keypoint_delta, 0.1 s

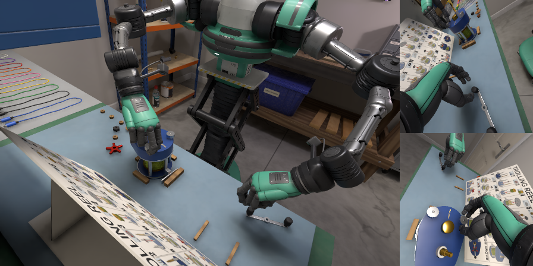R -93 373 416, 0 100 -1, 59 -1 -81, 27, tips 14 26 124, 24 68 126, 6 67 125, -10 40 64, -22 40 57. L 201 442 310, -3 100 1, 97 3 -24, 31, tips 15 -24 124, 24 -70 126, 6 -70 125, -10 -40 66, -22 -39 59. Base. Camera 525, 8 60 79, 99 -12 0

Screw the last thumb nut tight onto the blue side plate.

R498503499498500486514499516t501500500i500498500m500500500r500500502l500500502 L500500500505500499496500501t500500500i500500500m500500500r500500500l500500500 B500500500
